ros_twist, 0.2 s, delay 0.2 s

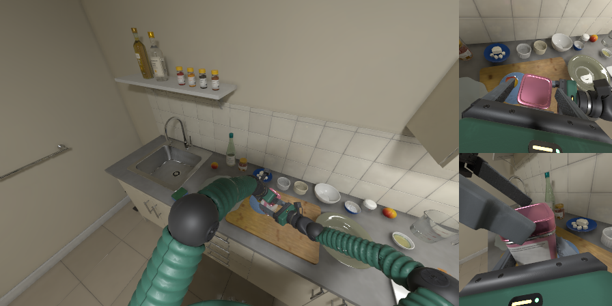R 634 -122 160, 66 68 -31, 72 -70 0, 73. L 622 -131 244, 46 -45 -77, -70 -71 0, 100. Base. Head 8 38. Camera 121 9 887, 78 11 -62, 14 -99 0

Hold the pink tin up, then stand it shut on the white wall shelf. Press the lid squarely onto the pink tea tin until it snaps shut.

right_twist: {linear: {x: -0.002, y: -0.001, z: 0.026}, angular: {x: 0.00, y: 0.00, z: 0.00}}
right_gripper: {position: 0.064}
left_twist: {linear: {x: -0.044, y: 0.045, z: 0.096}, angular: {x: 0.00, y: 0.04, z: 0.00}}
left_gripper: {position: 0.100}
cmd_vel: {linear: {x: 0.000, y: 0.000}, angular: {z: 0.00}}
head: {pan: 0.00, tilt: 0.00}
